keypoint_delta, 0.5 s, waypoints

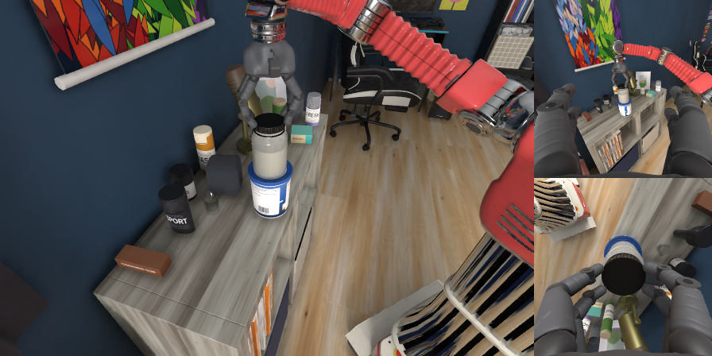R 0 268 530, 0 100 0, -99 0 -14, 55, tips 18 -35 147, 18 36 147, -18 36 147, -18 -34 147. L 262 93 138, -51 7 86, 85 14 50, 126, tips 18 74 147, 18 -74 147, -18 -74 147, -18 74 147. Camera 535, -1 63 77, 100 2 0

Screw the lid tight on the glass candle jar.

R500500500473501496526501504t500515497i500479496m500479495r500519496 L500500500
